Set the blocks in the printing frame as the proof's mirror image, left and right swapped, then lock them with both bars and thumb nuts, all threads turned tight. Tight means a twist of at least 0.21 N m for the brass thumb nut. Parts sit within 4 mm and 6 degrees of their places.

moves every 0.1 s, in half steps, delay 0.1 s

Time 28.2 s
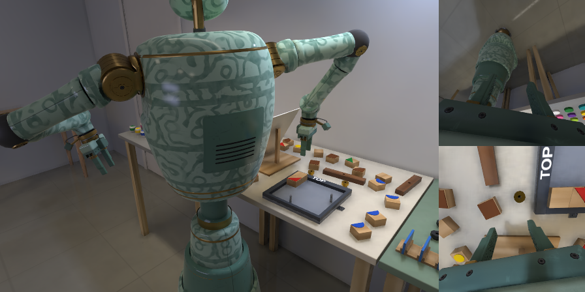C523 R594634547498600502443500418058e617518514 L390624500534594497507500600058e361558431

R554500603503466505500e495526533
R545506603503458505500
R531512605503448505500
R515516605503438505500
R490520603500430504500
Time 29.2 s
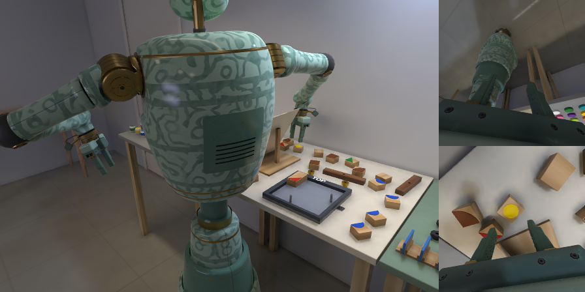C523 R593641601488599494547500412058e603540546 L390624500534594497507500600058e361558431

R437528540499454503500
R463524524500474500500
R484514508500488500500
hold
R500500500
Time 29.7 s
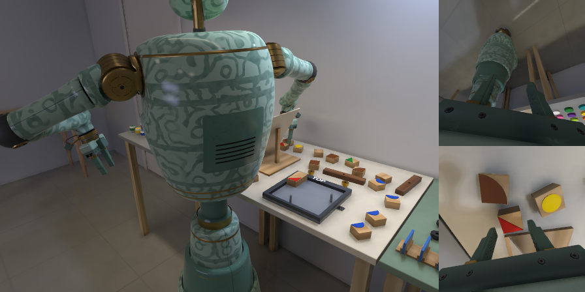C523 R581646609490599489572500430058e590548558 L390624500534594497507500600058e361558431

R500500500
R500502500
R502516499502500499500
R500530500
R500528500
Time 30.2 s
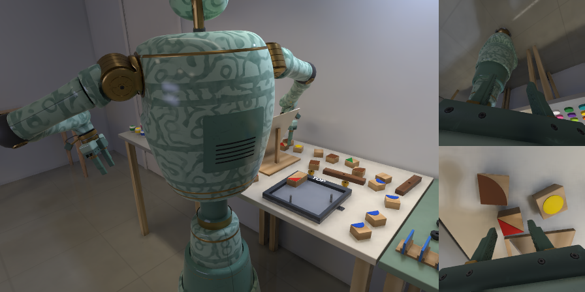C523 R581650609490599490572500430058e588550558 L390624500534594498507500600058e361558431

R500520500501502497478
R500510500
R502502499500500500500
hold
R500498500
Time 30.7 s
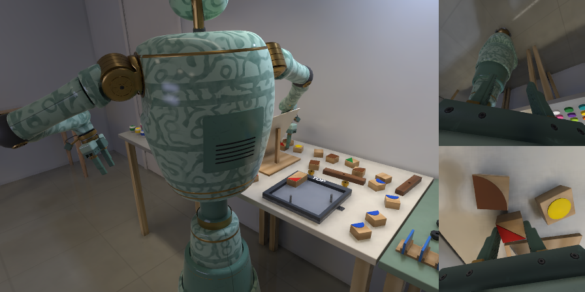C523 R581653609491599490571500430043e586552559 L390624500534594498507500600058e361558431

R500490500
R500478500500500500490
R502456499
R504438498
R514444492500502500500
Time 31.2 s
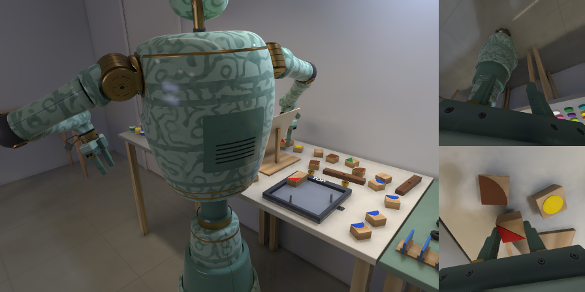C523 R582644609491599491571500430043e592546557 L390624500534594497507500600058e361558431

R530462480500504500500
R558474458498508501500
R581478436499508503500
R590486417
R586494403498498501500
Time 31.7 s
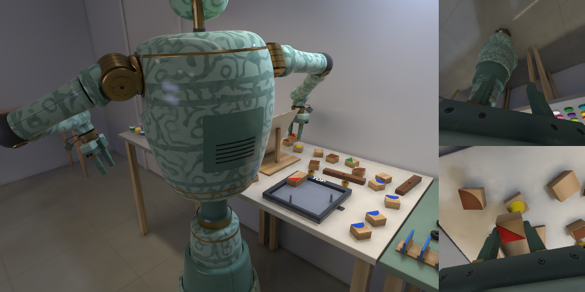C523 R598637596490599491568501426043e605537544 L390624500534594497507500600058e361558431

R566500390498486501500
R545504382500474500500
R522502380500460500500e534462431
R502500376498450501500e528468432
R483498378498440501500
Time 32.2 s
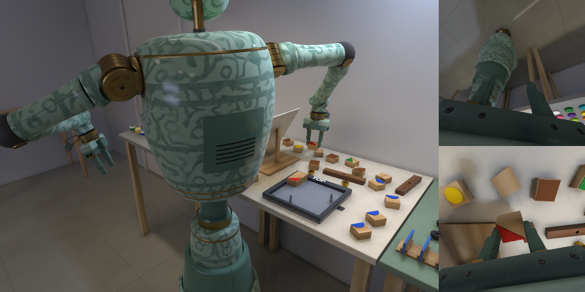C523 R609638564493599488586500449043e615527525 L390624500534594497507500600058e361558431

R473494378498434501500
R464494382497430499500
R456496386500426500500
R453500387500422500500e505478467
R451502388498420501500e505490472
